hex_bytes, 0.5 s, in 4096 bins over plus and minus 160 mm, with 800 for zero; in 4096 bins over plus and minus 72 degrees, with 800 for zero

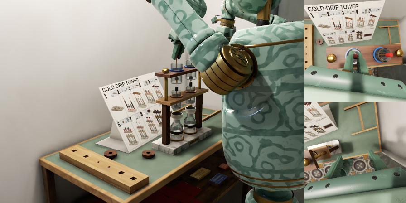R 335 185 1533, -14 98 11, 65 0 76, 71. L 96 171 1271, -27 87 41, 83 -1 56, 11. Base. Camera 564, 0 27 96, 100 2 0

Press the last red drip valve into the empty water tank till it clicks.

8008008008008008005AA7E4800835800800800FED800800800
